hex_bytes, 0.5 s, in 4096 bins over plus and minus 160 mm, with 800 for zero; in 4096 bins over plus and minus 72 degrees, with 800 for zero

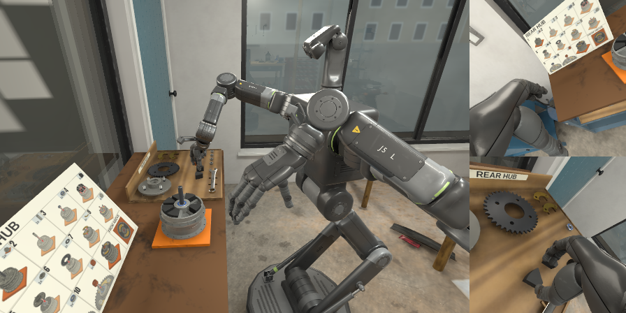R -175 541 1051, -1 100 0, -43 0 90, 44, tips 15 18 124, 24 76 125, 6 77 125, -10 40 66, -22 39 60. L 54 316 426, 0 100 1, 97 0 23, 96, tips 15 12 123, 21 -106 124, 4 -106 125, -13 -107 122, -28 -104 102. Base. Camera 617, 0 43 90, 100 0 0

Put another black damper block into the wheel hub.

8058039BC8097F78028C3800800800800800800800800800800800800800800800800800800800800800000800800800800800800800800800800800800800800800800800800
